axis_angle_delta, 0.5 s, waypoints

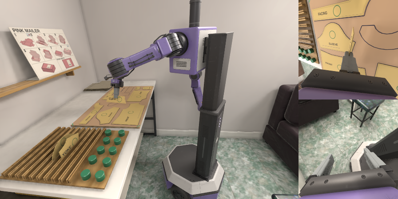R -79 -293 466, -65 14 -75, -2 98 19, 94. L 476 337 894, -14 40 -91, 30 -85 -42, 1. Base. Camera -329 927 1286, 58 -70 -41, -79 -62 -7

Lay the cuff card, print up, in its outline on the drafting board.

right position: 0.0 0.0 0.0
left position: 9.0 -14.9 -0.3; rotation: 0.25 -0.01 -0.97 39.0; gripper: 0.0
base: 0.0 0.0 0.0
